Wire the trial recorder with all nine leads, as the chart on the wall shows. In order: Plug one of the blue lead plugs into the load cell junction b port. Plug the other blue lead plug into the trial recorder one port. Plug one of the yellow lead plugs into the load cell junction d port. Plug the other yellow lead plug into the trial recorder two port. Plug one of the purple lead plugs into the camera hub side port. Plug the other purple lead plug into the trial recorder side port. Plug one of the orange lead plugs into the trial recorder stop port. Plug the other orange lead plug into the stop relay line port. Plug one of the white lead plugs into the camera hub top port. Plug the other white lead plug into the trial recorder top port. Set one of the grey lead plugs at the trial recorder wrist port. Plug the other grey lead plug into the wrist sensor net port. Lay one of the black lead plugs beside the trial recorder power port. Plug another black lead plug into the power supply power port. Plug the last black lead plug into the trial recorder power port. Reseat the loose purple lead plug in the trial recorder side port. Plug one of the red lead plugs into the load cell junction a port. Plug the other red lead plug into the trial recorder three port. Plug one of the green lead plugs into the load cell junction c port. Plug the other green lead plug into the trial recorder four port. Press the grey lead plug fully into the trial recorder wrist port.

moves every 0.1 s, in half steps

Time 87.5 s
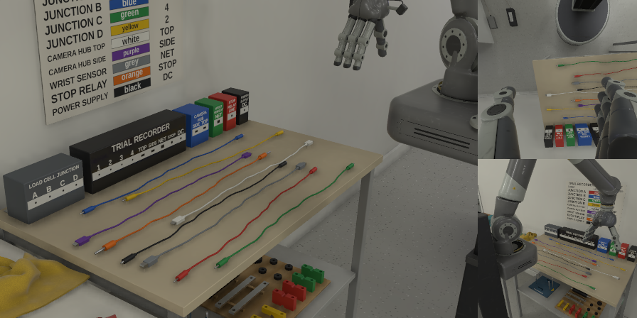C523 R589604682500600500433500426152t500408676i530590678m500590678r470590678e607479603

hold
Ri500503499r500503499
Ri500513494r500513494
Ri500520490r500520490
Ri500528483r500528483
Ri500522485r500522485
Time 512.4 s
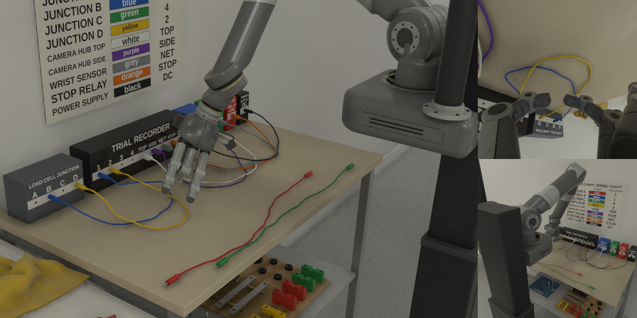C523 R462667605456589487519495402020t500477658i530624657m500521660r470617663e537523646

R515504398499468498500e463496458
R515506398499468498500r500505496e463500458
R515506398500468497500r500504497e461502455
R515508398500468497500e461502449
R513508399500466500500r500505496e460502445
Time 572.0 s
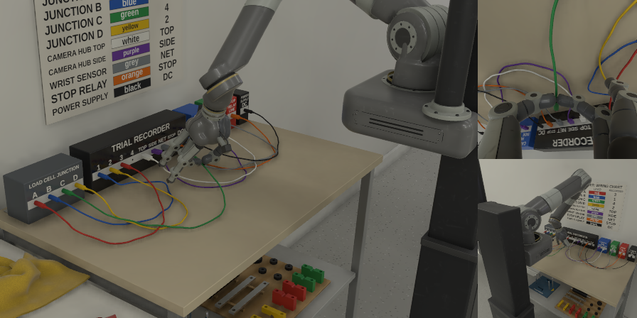C523 R474671639480592533415500448000t500485658i530595676m500509661r470595676e541531655

R401508511498446501500e489520502
R400508513498448501500e487528503
R405512516498460501500e482532500
R415514518498474501500e476536497
R433514518500488500500e478536496
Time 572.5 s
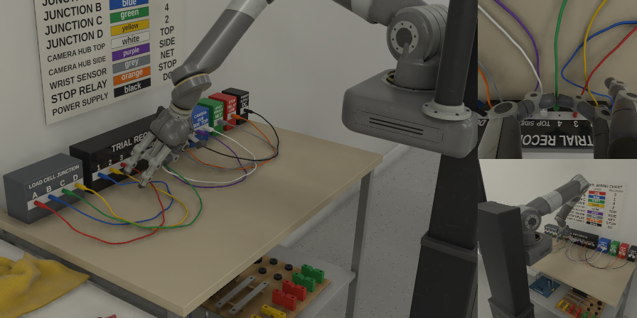C523 R449674643470593522440499420000t500485658i530595676m500509661r470595676e535539653

R451514516e480534496
R466512513e487524498
R478510511500500503500i500499500r500499500e490518498
R490506506t500505497m500491495
Rt500503498m500494497
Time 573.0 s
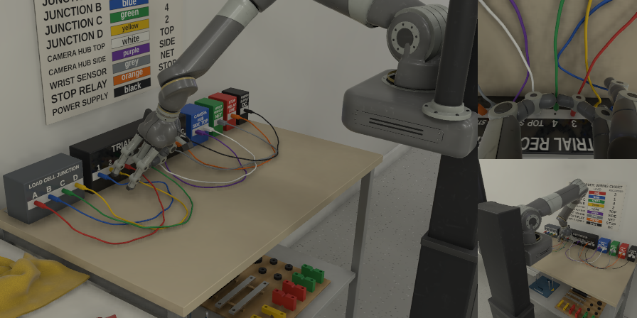C523 R442676645469593522440499420000t500485658i530594676m500509661r470595676e531545652

Rt500504498i500501500r500501500
Rt500505497m500492496r500500501
hold
Rt500503498i500501500m500495497r500500499
Ri500503498r500503498
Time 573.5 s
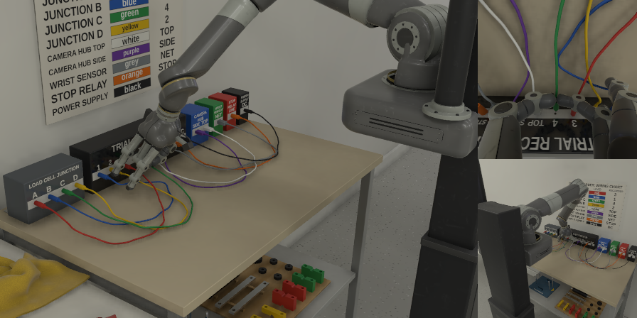C523 R442676645469592522440499420000t500485658i530596676m500509661r470596676e532545653

Ri500504498m500494497r500504498
Rm500495497
Ri500503499r500503499
Ri500503499r500502499
Ri500502499
R498500501
R494500505497500497500
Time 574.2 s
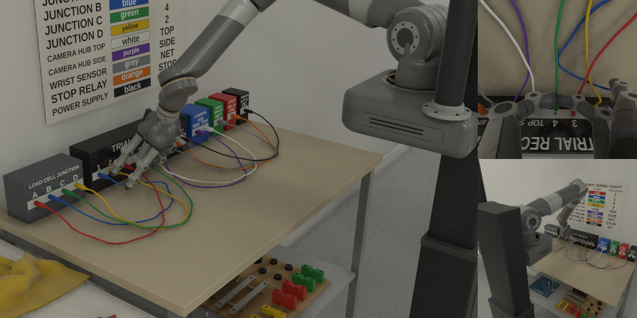C523 R442676646469592522440499420000t500485658i530601673m500509661r470601673e531545653

R491498508496500495500
R489498509497500497500
R491500511
R492500507t500504498m500493496
Ri500497501m500492496r500497501
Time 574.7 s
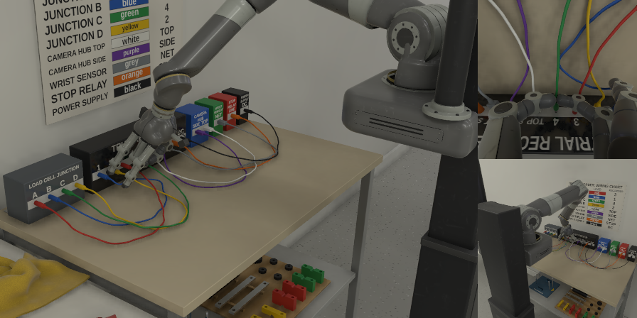C523 R439676648471594520440499420000t500485658i530601673m500509661r470601673e531546653

Rt500505497i500496502m500491495r500496502
Rt500506497i500496502m500490494r500495502
Rt500505497i500496502m500491495r500496502
Rt500503498i500498501m500494496r500498501
Rt500504498i500501499r500501500
Ri500501499m500493496
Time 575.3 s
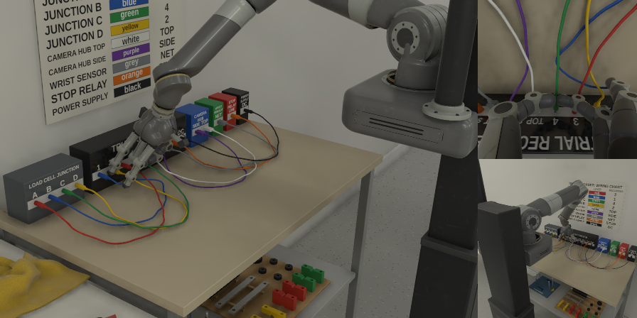C523 R439676648471594520440499420000t500485658i530597675m500508661r470597675e531546653

Rt500505497i500499500m500492495r500499500
Rt500504498i500500501m500494497r500499500
Ri500502499r500502499
R501500502m500493496
Ri500501500m500494496r500501500
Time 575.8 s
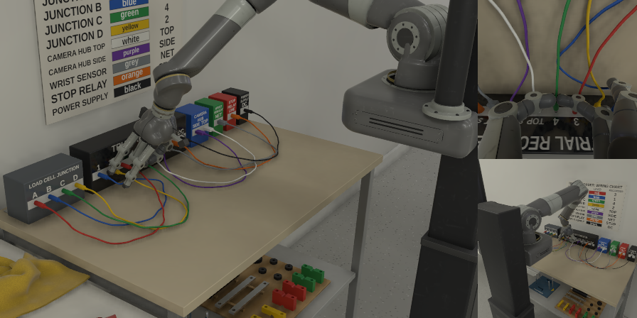C523 R439676648471594520440499420000t500485658i530598674m500509661r470599674e531547653

R501500502i500502499r500501499
Ri500502499r500502499
Ri500502499
hold
Rm500493496
Rt500505497i500498501m500492495r500497501
Ri500496502m500491495r500495502
Rt500506497i500495502m500490494r500495502
Rt500505497m500491495r500496502
Ri500497501m500492495
hold
Rt500506497m500491495
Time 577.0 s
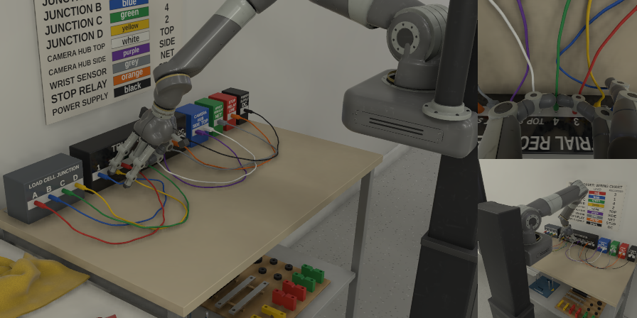C523 R439676648471594520440499420000t500485658i530595676m500508661r470597675e531546653

R500500503m500490494
Rt500507496m500489493
R498500504
R495500504
R494500505
R494500505
R492500507500498500500
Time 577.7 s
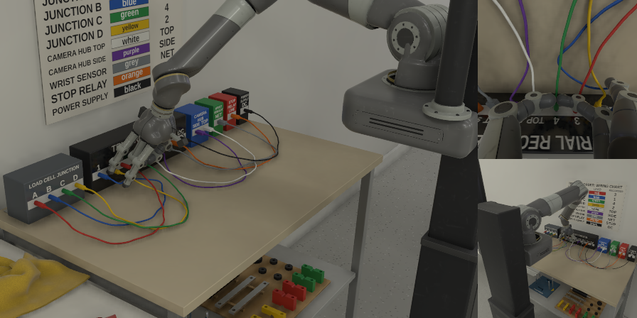C523 R438676649471594520440499420000t500485658i530595676m500508661r470597675e531547653

R491500508500494500500
R491500508500490500500
R492500507
hold
hold
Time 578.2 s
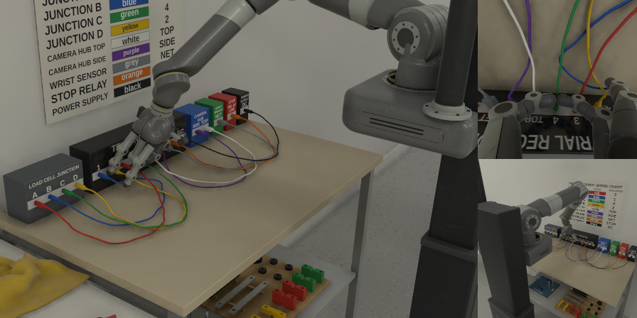C523 R438677649470594518445499417000t500485658i530595676m500509661r470597675e531548654

R491498505500496500500
R488498508
R487498509501496502500
R484496512501496502500
R482496513
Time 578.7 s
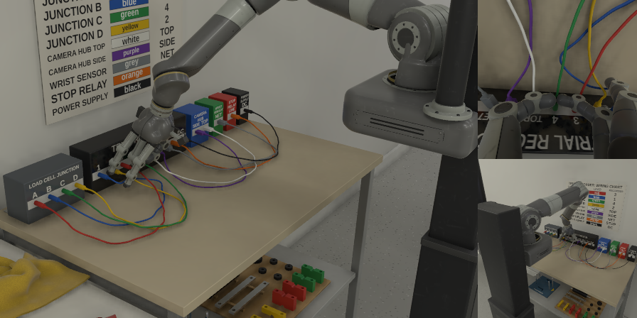C523 R437676650470594517447499415000t500485658i530595676m500509661r470597675e532548654

R482496513
R484496512
R481496514
hold
hold
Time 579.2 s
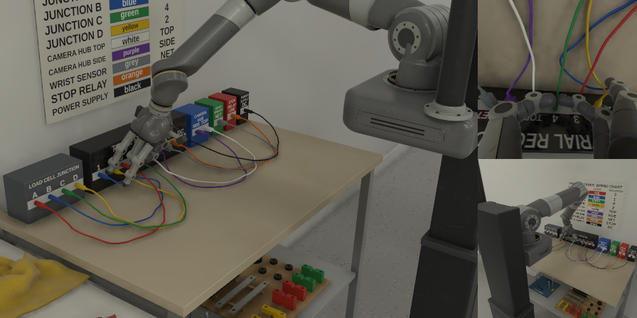C523 R436676650470594517447499415000t500486658i530595676m500509661r470596675e531549654

R491498508
R500498500
R502498499
R502500499
hold
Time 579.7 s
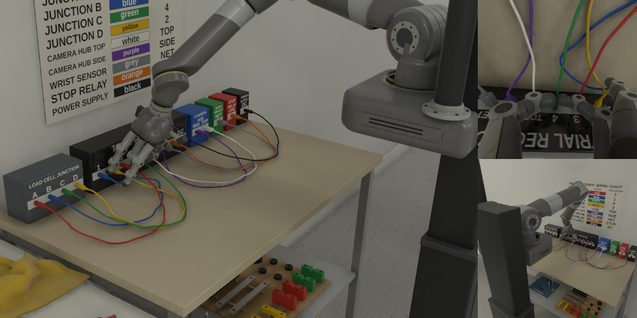C523 R436676650469594518447499415000t500486658i530595676m500509661r470596675e531548654

Rt500506497m500490494r500498501
Rt500505498i500499501m500491495
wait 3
R500500500i500500499r500499500
R498500501t500502498i500508496m500495496r500506497
R497500503t500498499i500519489m500502498r500510495
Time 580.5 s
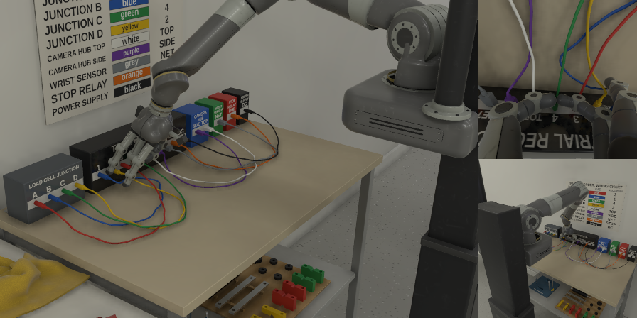C523 R436676650469594518447499415000t500486658i530595676m500509661r470596675e531548654

Rt500495500i500522487m500507499r500523486
Rt500495500i500518488m500508499r500523485
Rt500495501i500518486r500518487
Ri500517485m500503500
Rt500499500i500515486
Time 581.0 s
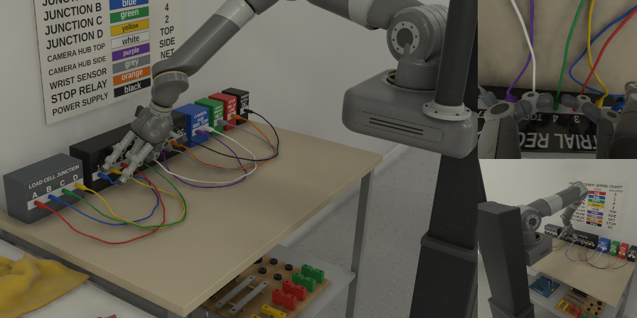C523 R436676650469594518448499415012t500481658i530621660m500516660r470623659e531548654

hold
hold
R502496499i500503497
R507486496i500501499
R516472494i500500501e515474505
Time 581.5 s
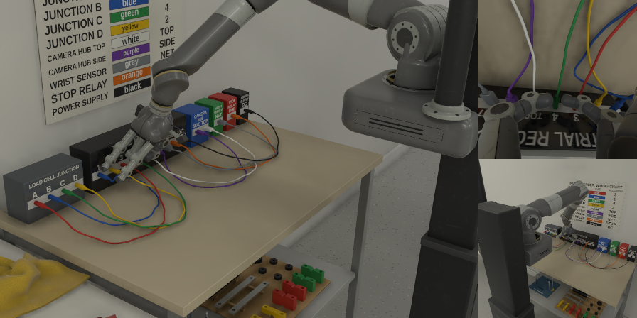C523 R436676650469594518447499415013t500480658i530631651m500517660r470624657e532547654

R539458503i500498502e534456515
R562446520499500498500i500495505e552444524
R578448538497500497500i500495505e567442529
R584456551i500499501e577446531
R582462558497502497500e580456531
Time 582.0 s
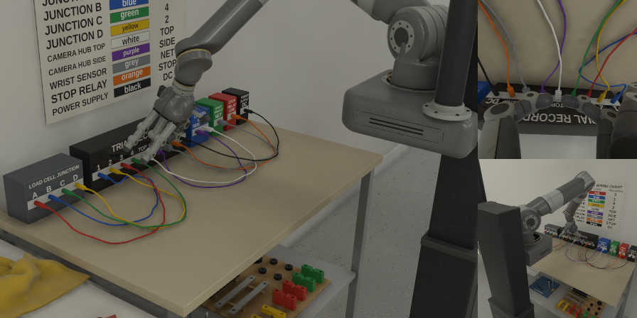C523 R453662657470594517447498415013t500480658i530624658m500517660r470625657e547532660

R582464561496502495500i500501499
R585468564496502495500
R585470564495502497500
R583470566e586476520
R582472567497500497500e587482518
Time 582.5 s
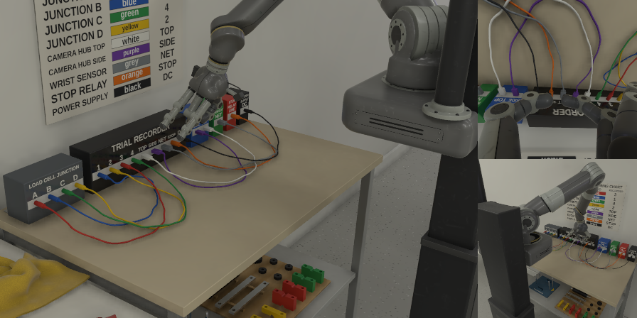C523 R476653674472595514446497416013t500480658i530623658m500517660r470625657e569523666

R582474567496502495500e583484513
R580474565496502495500e582486509
R582474567e583490507
R582474567496500498500
R582474567495502497500
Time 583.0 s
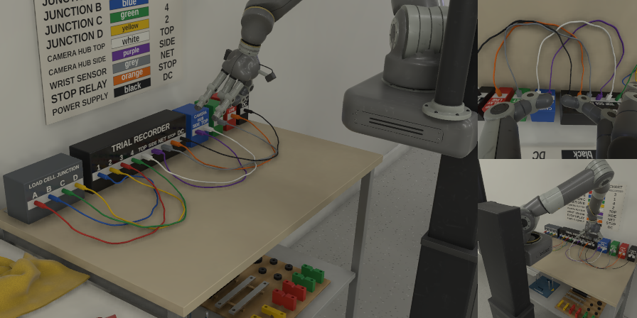C523 R498646692474596512446496416013t500480658i530623659m500517660r470625657e593519669

R582476567
R579476567497502497500
R580476565496500495500e567508498
R582478567e567512498
R582478567496502498500
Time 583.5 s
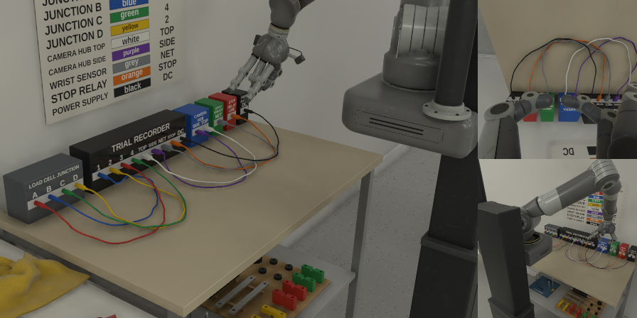C523 R521639711477597509445495417013t500480658i530623659m500517660r470625657e612520668

R582478567496502498500
R582478567497502497500
R582478567497502497500
R582478567496502495500e537516497
R583480566e533518498
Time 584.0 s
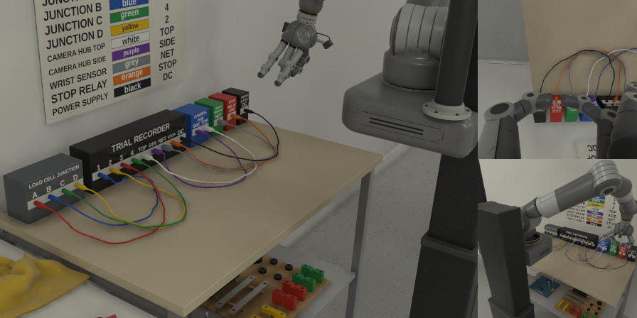C523 R543633729479598506444493418013t500480658i530623659m500517660r470625657e625523666

R583480563497502497500
R581480557496502498500
R577482552497500497500
R560488536497500497500
R538494517
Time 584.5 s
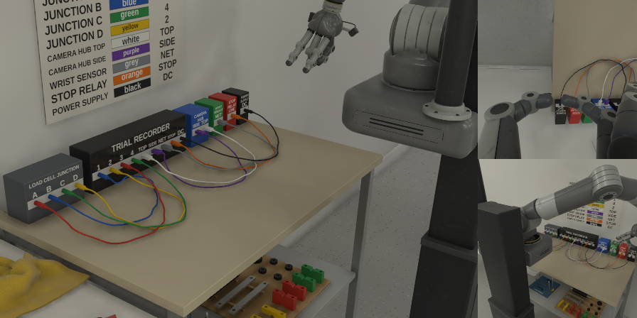C523 R563628743481598503443492418013t500480658i530623659m500517660r470625657e630526666

R518498506
R506498500
hold
hold
R488504492503500503500t500496500m500505500
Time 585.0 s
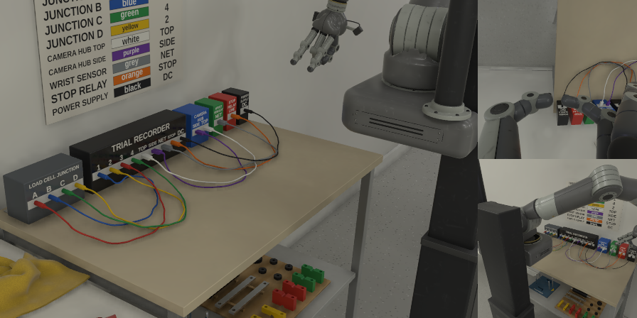C523 R567628745481598503443491418013t500480658i530623659m500517660r470625657e631526666

R473508484504500505500t500494500m500507500
R453514470504500505500e504500499
R435520458505500506500
R423524450507500508500
R417524447507498508500
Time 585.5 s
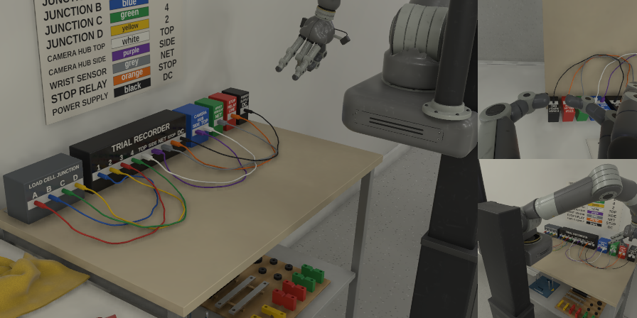C523 R552632736476597507443492418025t500475658i530623659m500524660r470625657e631525665

R416526446505498506500
R416526449505500506500e472500511
R416526449504500507500
R419528446504498507500
R419528446505498506500
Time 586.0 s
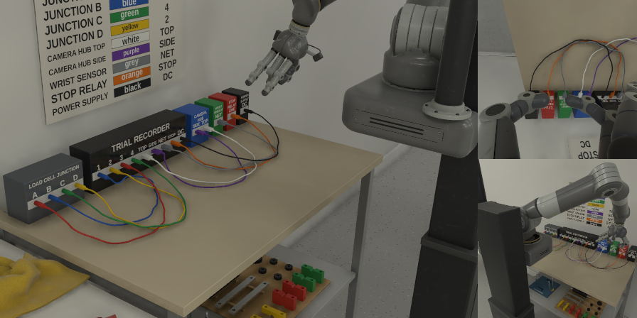C523 R529640721471595511445493417026t500475658i530623659m500524660r470625657e621524668

R417526447505500506500
R417526450505500506500
R419528449505498506500e438502511
R419528449504498507500
R417528447504500507500
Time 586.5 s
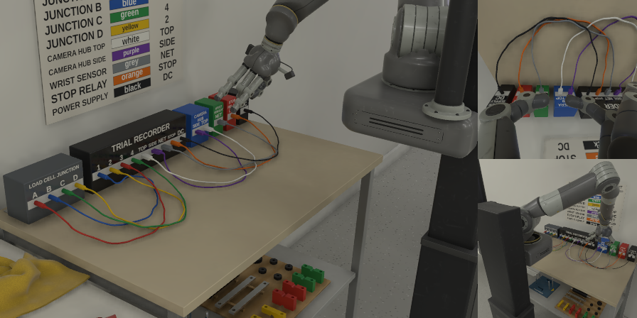C523 R506647707465593515445493416026t500475658i530623659m500524660r470625657e604523671

R417530447504500505500
R419530446504498505500e414502498
R419530449505498506500e419510498
R421530449505500506500e421516497
R419532449505500506500e425524499
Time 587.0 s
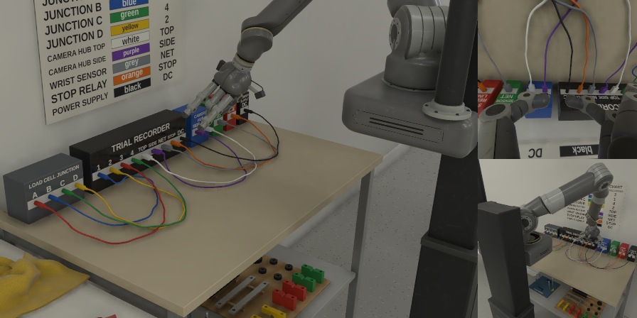C523 R486655694461590518446494416026t500475658i530623659m500524660r470625657e581524670

R419534449505500506500e433536502
R420534450505500506500e436544502
R421536452505500506500e439550503
R427538455505498506500e446552502
R436538463504498505500e453554501
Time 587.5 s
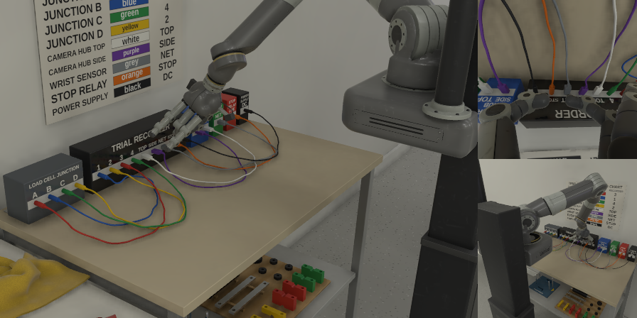C523 R462666678456587521447494415026t500475658i530623659m500524660r470625657e563537670

R456532474503500503500
R475524487
R490512495
hold
hold
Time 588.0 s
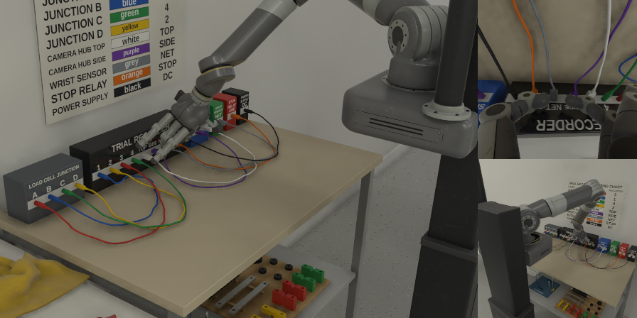C523 R455671674455587522447494415026t500475658i530623659m500524660r470625657e557543670

hold
hold
hold
hold
R495510504
R492522507
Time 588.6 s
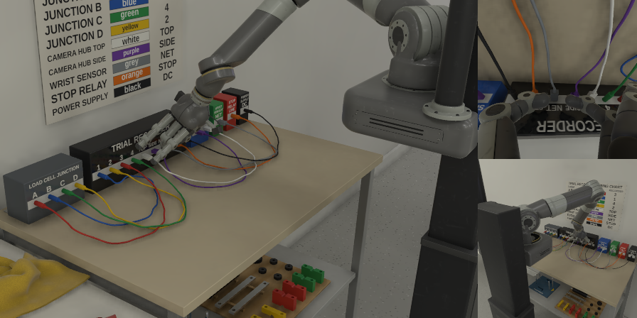C523 R455673675455587522447494415026t500475658i530623659m500524660r470625657e557544670

R492524507498498501500
R494518505
hold
R500504500
hold
R500504500500500500500t500499501
